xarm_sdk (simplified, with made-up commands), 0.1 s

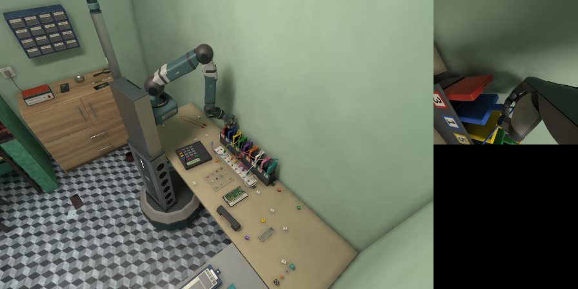R 401 -337 185, -2 -59 -81, 99 -12 7, 0, tips 18 40 104, 20 49 105, 6 45 63. Base. Camera -541 -1028 1249, 51 46 -73, 68 -73 1
arm.set_servo_cartesian([400.6, -337.1, 184.8, 175.2, 35.6, 80.1])
arm.set_gripper_position(0)
arm.move_thumb(17.8, 39.5, 104.2)
arm.move_index(19.8, 49.0, 105.3)
arm.move_middle(6.3, 44.6, 63.1)
base.move(0.0, 0.0, 0.0)

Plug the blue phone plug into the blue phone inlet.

arm.set_servo_cartesian([397.1, -336.8, 175.0, 176.2, 35.8, 80.6])
arm.move_thumb(21.7, 60.4, 90.2)
arm.move_index(24.9, 28.8, 90.2)
arm.move_middle(6.3, 44.8, 62.6)
base.move(-0.1, 0.0, 0.0)
